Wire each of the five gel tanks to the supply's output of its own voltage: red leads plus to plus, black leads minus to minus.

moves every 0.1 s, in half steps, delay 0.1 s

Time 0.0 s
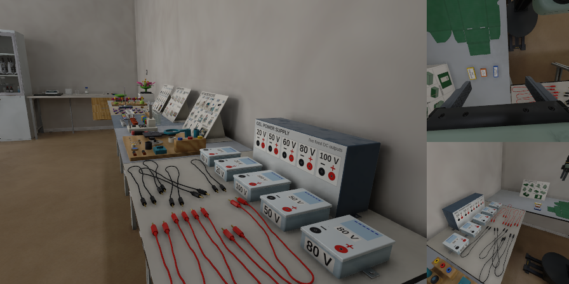C515 R441492265500600500461500592110e358427300

hold
B504500502
B515500508
B529500516
B542500523
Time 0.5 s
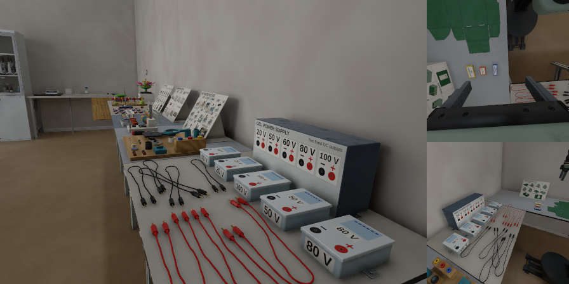C515 R448492270500600500459500591110e364427303

B551499529
B556497532
B558496533
B556495531
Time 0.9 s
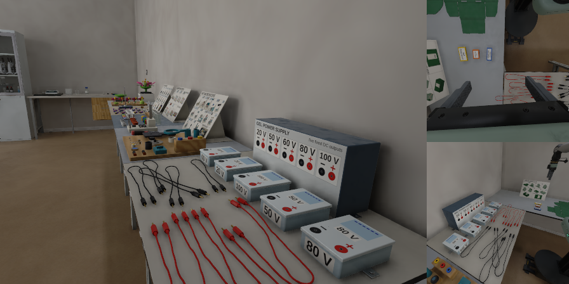C515 R473493290500600500450500587110e387427314

B549494528
B539495523
B527496516
B511498508
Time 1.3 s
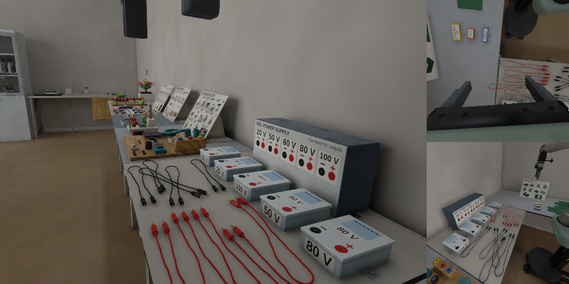C515 R492493305500600500444500583110e404427323

hold
hold
hold
hold
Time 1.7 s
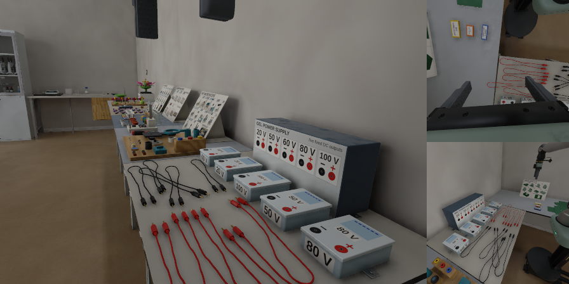C515 R492493305500600500444500583110e403427323

hold
hold
hold
R500506500
R500520500e500518500
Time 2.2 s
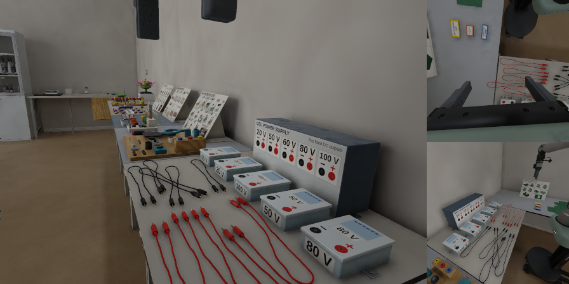C515 R492493305500600500444500583110e404427324

R500536500e500536500
R500542500e500544500
R500538500e500542500
R500526500e500534500
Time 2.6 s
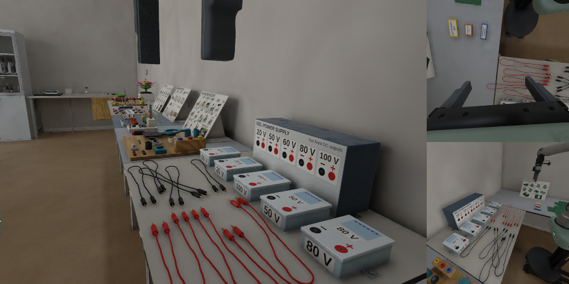C515 R492501305500600500444500583110e404436323

R500512500
R500502500
hold
hold
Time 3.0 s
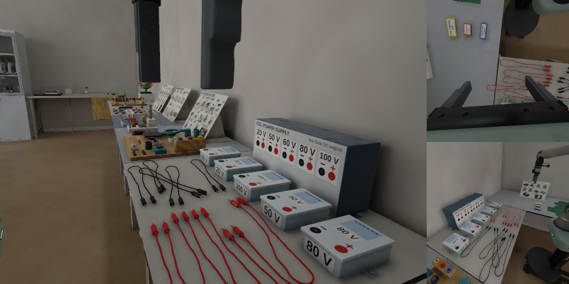C515 R492503305500600500444500583110e404438324

R501502503500500500460
R503506509500504500460
R506514521502508501460
R512526539502514504460
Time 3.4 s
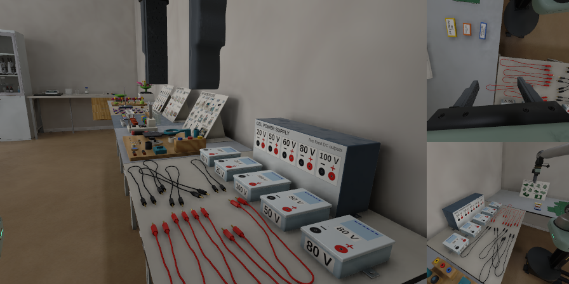C515 R492504307500600500446500584056e404438324

R517538557504520505464
R521548574504528505500
R524554583506532506500
R525556589506532506500
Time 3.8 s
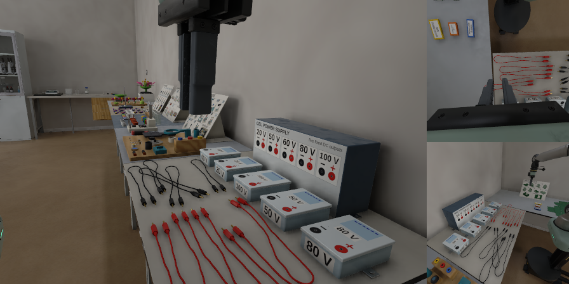C515 R496513321496600503462496592017e411439324

R526556587506532506500
R526554587506532506500
R528556588506532506500
R526556587506532506500
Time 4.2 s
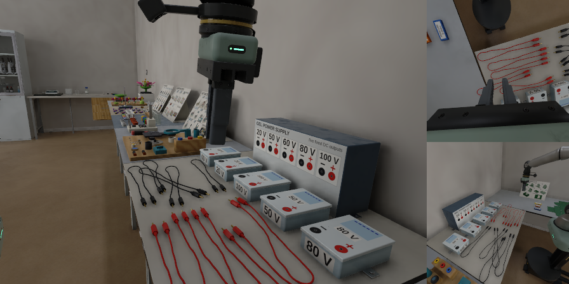C515 R503526340493599508486491599017e422443326

R526556587506532506500
R526556587506532506500
R526556587506532506500
R526556587506532506500
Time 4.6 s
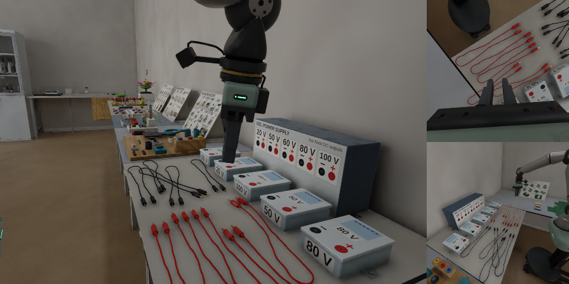C515 R508538360490598514511487598017e434448330

R526556587506532506500
R525554589506532506500
R525554589507532504500
R526556587507532504500
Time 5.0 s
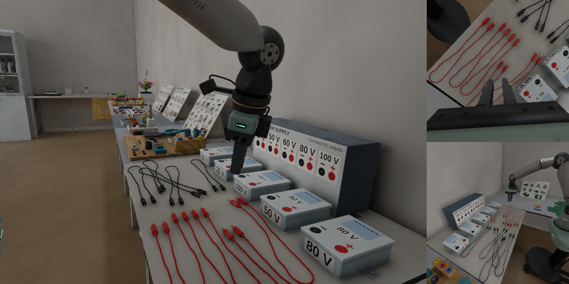C515 R514551380489597520536485592017e446456338

R526556584506534506500
R526556587506532506500
R526556587506532506500e541550539
R527556585506532506500
